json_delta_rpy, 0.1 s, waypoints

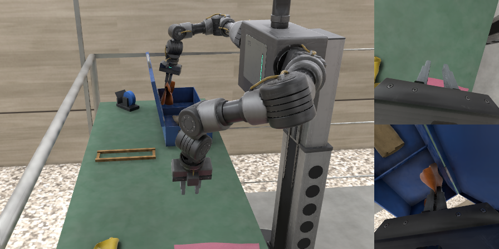R 370 -649 145, 19 -6 -98, 93 -32 20, 3. L 436 343 143, -2 -34 -94, -100 7 0, 30. Base. Camera 615 1271 786, -16 -90 -41, -98 18 0

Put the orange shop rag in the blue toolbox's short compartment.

{"right": {"position": {"x": -9.0, "y": -9.9, "z": 2.4}, "rotation": {"roll": 0.6, "pitch": 1.8, "yaw": -16.3}, "grip": 0.02}, "left": {"position": {"x": 0.5, "y": -0.7, "z": -0.4}, "rotation": {"roll": 0.8, "pitch": 0.1, "yaw": 0.1}}, "base": {"forward": 0.6, "left": 0.0, "turn_left": 0.0}}
